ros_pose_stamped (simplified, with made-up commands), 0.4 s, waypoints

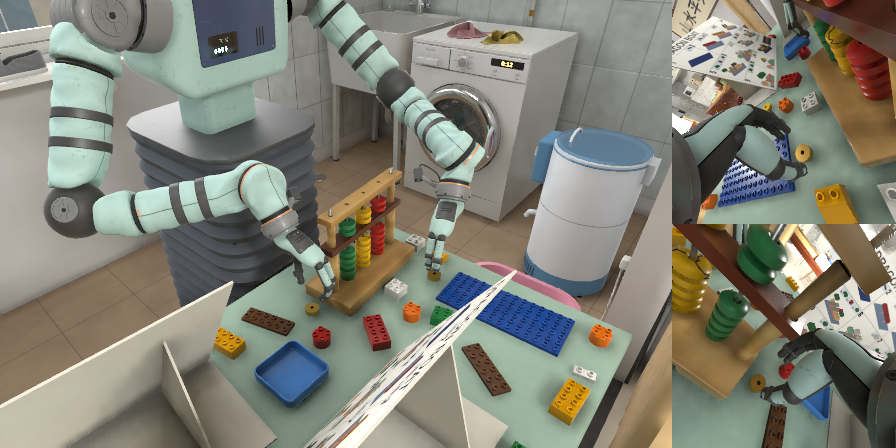R 397 -154 787, 0 1 -100, 100 -1 0, 46, tips 13 10 104, 20 68 105, 6 69 105. L 516 70 772, 0 -1 -100, -36 93 -1, 46, tips 13 -10 105, 20 -68 106, 6 -69 106. Base. Camera 832 -581 1320, -55 63 -55, 76 65 -3
right_pose: {position: {x: 0.3971, y: -0.1544, z: 0.7866}, orientation: {x: -0.710, y: -0.705, z: -0.003, w: 0.003}}
right_gripper: {position: 0.0458}
right_thumb: {thumb_x: 0.0129, thumb_y: 0.0100, thumb_z: 0.1044}
right_index: {index_x: 0.0200, index_y: 0.0684, index_z: 0.1050}
right_middle: {middle_x: 0.0056, middle_y: 0.0685, middle_z: 0.1053}
left_pose: {position: {x: 0.5162, y: 0.0705, z: 0.7725}, orientation: {x: 0.181, y: -0.983, z: 0.003, w: 0.001}}
left_gripper: {position: 0.0461}
left_thumb: {thumb_x: 0.0127, thumb_y: -0.0101, thumb_z: 0.1046}
left_index: {index_x: 0.0205, index_y: -0.0683, index_z: 0.1056}
left_middle: {middle_x: 0.0056, middle_y: -0.0692, middle_z: 0.1056}
base: {forward: 0.0000, left: 0.0000, turn_left: 0.000}

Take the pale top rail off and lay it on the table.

right_pose: {position: {x: 0.4264, y: -0.1430, z: 0.9234}, orientation: {x: -0.703, y: -0.711, z: -0.022, w: 0.022}}
right_gripper: {position: 0.0454}
right_thumb: {thumb_x: 0.0121, thumb_y: 0.0100, thumb_z: 0.1044}
right_index: {index_x: 0.0200, index_y: 0.0679, index_z: 0.1048}
left_pose: {position: {x: 0.4710, y: 0.1203, z: 0.8211}, orientation: {x: 0.365, y: -0.926, z: 0.069, w: 0.068}}
left_gripper: {position: 0.0465}
left_thumb: {thumb_x: 0.0128, thumb_y: -0.0102, thumb_z: 0.1046}
left_index: {index_x: 0.0203, index_y: -0.0680, index_z: 0.1055}
left_middle: {middle_x: 0.0055, middle_y: -0.0691, middle_z: 0.1056}
base: {forward: 0.0001, left: 0.0000, turn_left: 0.000}
